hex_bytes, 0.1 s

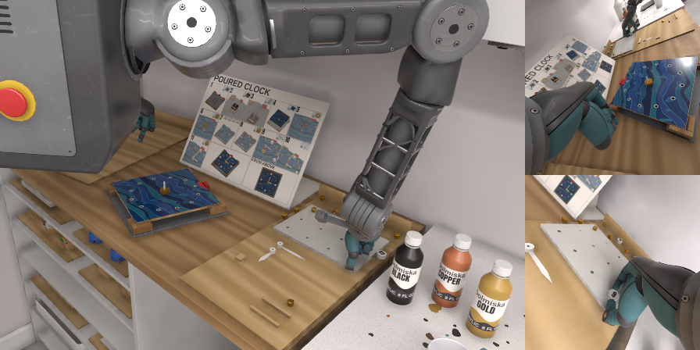R 237 609 812, 0 100 0, 33 0 94, 11, tips 17 27 106, 18 62 108, 6 44 74, -10 41 66. L -314 498 1183, 0 100 0, -99 0 12, 0, tips 21 -44 80, 17 -48 124, 7 -44 74, -10 -40 66. Base. Camera 1522, 3 45 89, 100 -6 0

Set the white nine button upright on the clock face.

800800800800800800E4580A82F8058028257F5800800800800800800800800800800800800FFF800800800800800800800800800800800800800800800
